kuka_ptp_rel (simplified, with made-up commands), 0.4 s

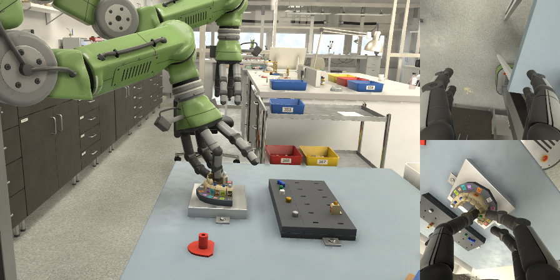R joints -44 -18 27 94 125 114 58, 387 -6 53, 31 -11 -94, -54 79 -28, 9, tips 18 -25 147, 18 0 141, -18 8 146, -18 -99 132. L joints 20 -21 72 57 53 -139 123, 453 333 157, 0 0 -100, 0 -100 0, 126, tips 18 74 147, 18 -74 147, -18 -74 147, -18 74 147. Torso joints 845. Base. Camera 307 -755 298, 9 97 -24, 100 -9 2

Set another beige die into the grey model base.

R: PTP_REL {A1 -2.09, A2 0.63, A3 -0.59, A4 -1.30, A5 -2.71, A6 -0.26, A7 1.87}
R: GRIP(0.0)
R: SET_thumb({thumb_x 0.0, thumb_y -1.0, thumb_z -0.6})
R: SET_index({index_x 0.0, index_y 3.0, index_z 1.6})
